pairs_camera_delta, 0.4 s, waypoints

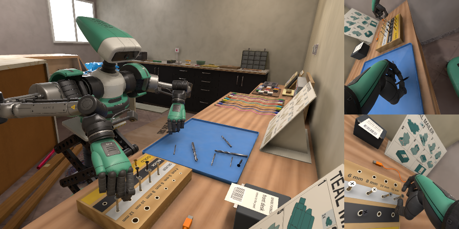R -126 194 494, -6 98 21, 66 19 -72, 12, tips 17 28 106, 18 65 108, 6 44 70, -10 40 61, -22 40 56. L -1 86 952, -5 91 40, 14 -39 91, 0, tips 18 -38 106, 19 -54 107, 7 -45 65, -10 -41 58, -22 -41 52. Base. Camera 426, 4 -95 -32

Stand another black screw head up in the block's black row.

R: position x=+52 y=-49 z=+71 rotation rx=+2.7 ry=-13.1 rz=-5.8 grip=-1 thumb thumb_x=+0 thumb_y=+0 thumb_z=+0 index index_x=+0 index_y=+0 index_z=+0 middle middle_x=+0 middle_y=-1 middle_z=+4 ring ring_x=+0 ring_y=-1 ring_z=+3 little little_x=+0 little_y=+0 little_z=+2 | L: position x=+36 y=-29 z=-4 rotation rx=-12.3 ry=+19.5 rz=-0.8 thumb thumb_x=+0 thumb_y=-2 thumb_z=-1 index index_x=+1 index_y=+3 index_z=-1 middle middle_x=+0 middle_y=+0 middle_z=+0 ring ring_x=+0 ring_y=+0 ring_z=+0 little little_x=+0 little_y=+0 little_z=+0 | base forward=+0 left=+0 turn_left=+0.0
